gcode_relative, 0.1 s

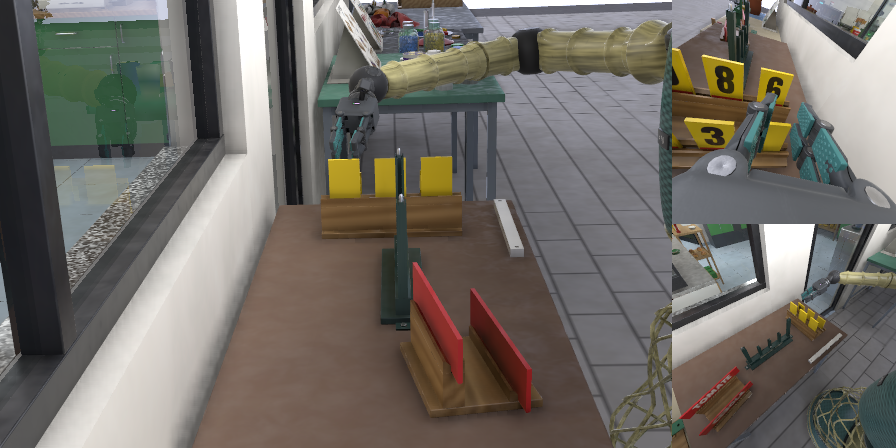R 778 -184 146, 21 90 -37, 98 -22 1, 30. Camera 709 1708 611, 5 -95 -31, -100 -4 -4

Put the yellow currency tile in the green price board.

G91 G1 X-0.3 Y2.0 Z0.6 A-1.4 B0.3 C-4.0 S30.0
